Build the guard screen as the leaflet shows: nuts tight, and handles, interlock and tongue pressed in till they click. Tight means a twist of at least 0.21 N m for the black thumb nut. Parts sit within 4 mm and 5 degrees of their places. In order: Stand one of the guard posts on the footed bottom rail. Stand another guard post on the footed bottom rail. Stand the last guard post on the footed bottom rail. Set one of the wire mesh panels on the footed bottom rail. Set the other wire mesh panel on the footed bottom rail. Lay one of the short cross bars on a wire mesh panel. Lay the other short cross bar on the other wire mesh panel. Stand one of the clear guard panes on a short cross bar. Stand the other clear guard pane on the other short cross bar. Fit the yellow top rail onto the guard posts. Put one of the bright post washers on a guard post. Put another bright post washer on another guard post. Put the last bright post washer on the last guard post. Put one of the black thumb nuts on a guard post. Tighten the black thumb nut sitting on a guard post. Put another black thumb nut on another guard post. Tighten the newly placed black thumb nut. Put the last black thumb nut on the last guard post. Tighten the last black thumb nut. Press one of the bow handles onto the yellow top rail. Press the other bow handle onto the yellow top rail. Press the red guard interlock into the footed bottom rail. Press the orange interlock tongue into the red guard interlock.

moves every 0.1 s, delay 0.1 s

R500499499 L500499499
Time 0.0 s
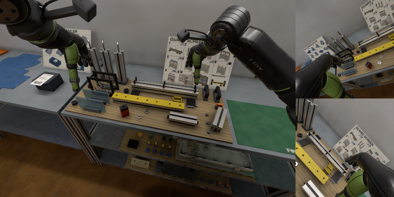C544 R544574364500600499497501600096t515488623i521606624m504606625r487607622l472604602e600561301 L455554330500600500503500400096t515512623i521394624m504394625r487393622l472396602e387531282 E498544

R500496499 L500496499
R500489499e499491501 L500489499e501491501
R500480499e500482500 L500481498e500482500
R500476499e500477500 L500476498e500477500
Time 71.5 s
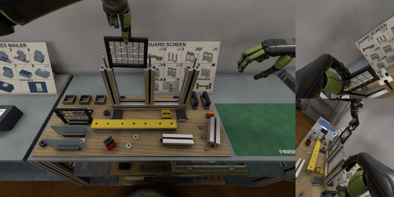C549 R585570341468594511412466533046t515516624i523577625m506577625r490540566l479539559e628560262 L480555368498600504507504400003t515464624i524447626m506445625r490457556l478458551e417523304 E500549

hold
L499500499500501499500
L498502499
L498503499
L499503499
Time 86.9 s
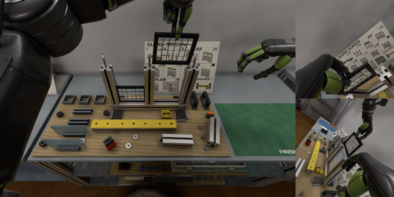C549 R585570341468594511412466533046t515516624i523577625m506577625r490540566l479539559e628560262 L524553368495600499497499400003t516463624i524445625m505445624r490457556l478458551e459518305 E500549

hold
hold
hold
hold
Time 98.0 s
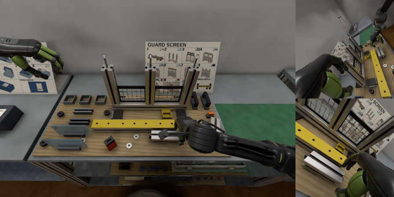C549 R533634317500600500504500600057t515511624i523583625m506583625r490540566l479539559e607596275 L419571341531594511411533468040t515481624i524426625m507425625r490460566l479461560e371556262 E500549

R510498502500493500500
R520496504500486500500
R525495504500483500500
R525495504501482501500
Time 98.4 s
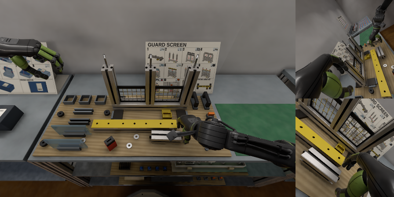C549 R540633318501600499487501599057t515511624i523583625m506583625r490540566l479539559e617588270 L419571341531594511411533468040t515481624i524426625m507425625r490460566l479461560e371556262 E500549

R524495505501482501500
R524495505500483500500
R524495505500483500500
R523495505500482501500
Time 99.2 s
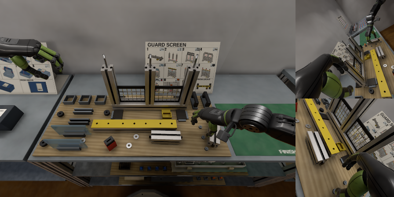C549 R559630323500600499441501581057t515511624i523583625m506583625r490540566l479539559e630568255 L419571341531594511411533468040t515481624i524426625m507425625r490460566l479461560e370556262 E500549

R524495505500483500500
R523496505500482500500
R523496505500482500500
R523498504501482500500
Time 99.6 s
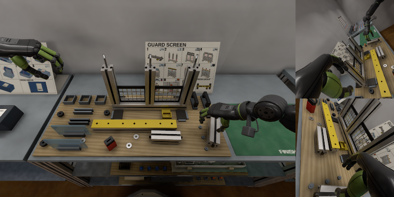C549 R569628325500600499423501563057t515511624i523583625m506583625r490540566l479539559e631563252 L419571341531594511411533468040t515481624i524426625m507425625r490460566l479461560e370556262 E500549

R522503504501482500500
R519508503500483500500
R512513502500485500500
R505516500500489500500
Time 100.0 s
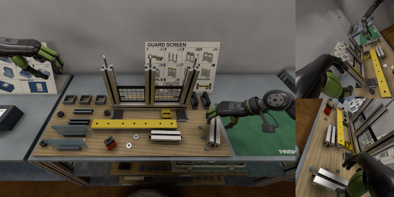C549 R578630327500600499409500542057t515511624i523583625m506583625r490540566l479539559e631564253 L419571341531594511411533468040t515481624i524426625m507425625r490460566l479461560e370556262 E500549

R501511499500494500500
hold
R500499499
hold
hold
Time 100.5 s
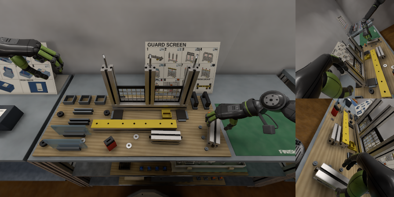C549 R578634327500600499406500535057t515511624i523583625m506583625r490540566l479539559e630567256 L419571341531594511411533468040t515481624i524426625m507425625r490460566l479461560e370556262 E500549

hold
R501510499e499500504
R501521499500499499500
R501522499
R500518499
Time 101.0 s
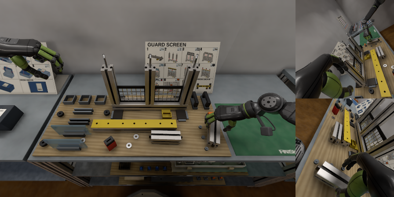C549 R579640327501600499406501534057t515511624i523583625m506583625r490540566l479539559e629568257 L419571341531594511411533468040t515481624i524426625m507425625r490460566l479461560e370556262 E500549

R500514499
R500511499
R500505499
R500501499
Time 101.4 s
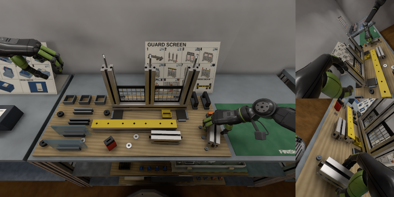C549 R579646327501600499406501534057t515511624i523583625m506583625r490540566l479539559e628570258 L419571341531594511411533468040t515481624i524426625m507425625r490460566l479461560e370556262 E500549

hold
Rt500507500i500494500m500494500
Rt500512500i500488500m500488500
Rt500503500i500496500m500495500
Rt500506500i500498500m500499500r500500499
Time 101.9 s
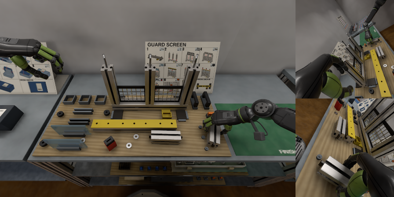C549 R579646327501600499406501534043t515518624i524575625m506575625r490540566l479539559e628570258 L419571341531594511411533468040t515481624i524426625m507425625r490460566l479461560e370556262 E500549

Rt501512498i500497499m500498498r500500497l500500498
Rt502519496i499492499m500493498l501500497
Rr500500497
Rt501518496i499490498m500491498r500500497l501501497
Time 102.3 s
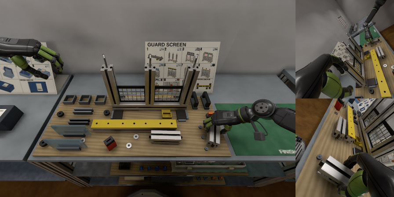C549 R579646327501600499406501534040t515520624i524576625m506576625r490540564l479539557e628570258 L419571341531594511411533468040t515481624i524426625m507425625r490460566l479461560e370556262 E500549

Rr500500497
Rr500500497l500500498
Ri499491499r500500497l500500498
R500497499
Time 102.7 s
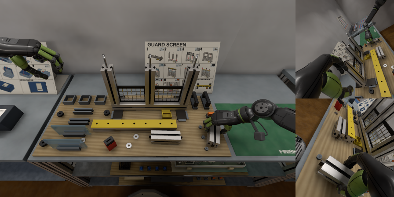C549 R579646327501600499406501534040t515520624i523575625m506575625r490540560l479540554e628570258 L419571341531594511411533468040t515481624i524426625m507425625r490460566l479461560e370556262 E500549

R499490499500501500500r500501497l500501498
R497481498500502500500
R488474493501506500500
R478470487501511500500r500501499l500501499
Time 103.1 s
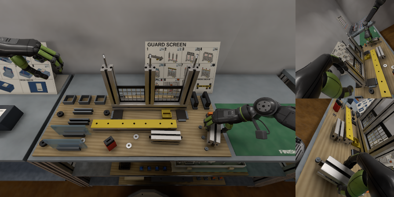C549 R576640326501600500407501538040t515520624i523575625m506575625r490541557l478541552e630567256 L419571341531594511411533468040t515481624i524426625m507425625r490460566l479461560e370556261 E500549

R467470484501513500500
R460471485501514499500
R458470488500515499500r499501499
R459468492500516500500
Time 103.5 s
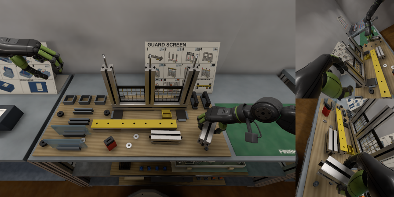C549 R563629321502600501416501554040t515520624i523575625m506575625r490541557l478541551e631564254 L419571341531594511411533468040t515481624i524426625m507425625r490460566l479461560e370556262 E500549

R461466497500516500500
R462464501500515500500
R464462505500515500500
R466461508501516500500
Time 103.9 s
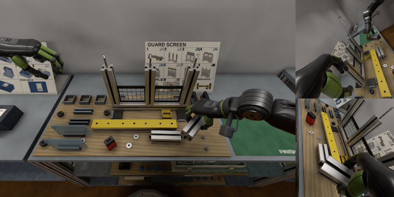C549 R544613321503600500432502573040t515520624i523575625m506575625r490542556l478541551e626568266 L419571341531594511411533468040t515481624i524426625m507425625r490460566l479461560e370556262 E500549

R469460512501516500500e474501547
R472460516500515499500e471494549
R475460521500515499500
R478461524500515500500
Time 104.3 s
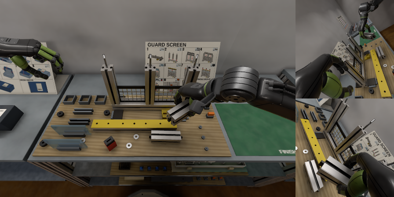C549 R533598327504600501448502586040t515520624i523575625m506575625r490542556l478541551e617567281 L419571341531594511411533468040t515481624i524426625m507425625r490460566l479461560e370556262 E500549

R483461529501515500500
R487463533501515499500
R491466536501515499500
R495468539501515499500
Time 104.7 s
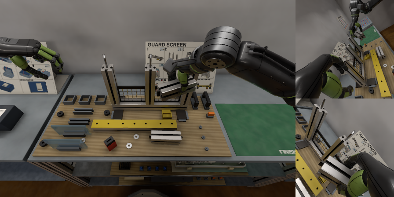C549 R526583341505600500469502595040t515520624i523575625m506575625r490542556l478541551e603561298 L419571341531594511411533468040t515481624i524426625m507425625r490460566l479461560e371556261 E500549

R498470541501515499500
R499474542501514499500
R501481539501513500500
R503489534501511500500
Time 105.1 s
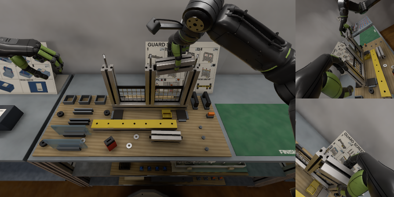C549 R524571359506600499491502600040t515520624i523575625m506575625r490542556l478541551e591553306 L419571341531594511411533468040t515481624i524426625m507425625r490460566l479461560e371556261 E500549

R503501522502507500500e489496505
R503510510502504499500e497501501
R503509502
hold
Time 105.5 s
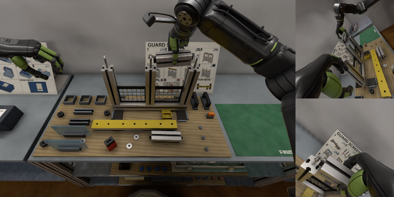C549 R525573367507600499501501600040t515520624i523575625m506575625r490542556l478541551e586551308 L419571341531594511411533468040t515481624i524426625m507425625r490460566l479461560e371556261 E500549

hold
R501498499
R501499499
R502502498500501501500
R503505497500501502500
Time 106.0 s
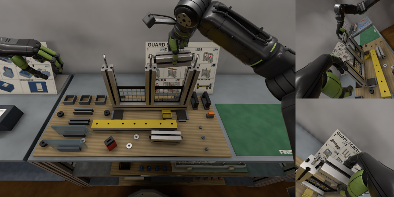C549 R525574368507600500501500600040t515520624i523575625m506575625r490542556l478541551e586552308 L419571341531594511411533468040t515481624i524426625m507425625r490460566l479461560e371556261 E500549

R504503498500500502500
R502500498
hold
hold
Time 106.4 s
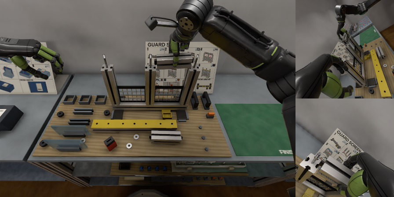C549 R526575367505600500501500600040t515520624i523575625m506575625r490542556l478541551e587553308 L419571341531594511411533468040t515481624i524426625m507425625r490460566l479461560e370556261 E500549

R501501499
R501504499
R499504499
R496502499
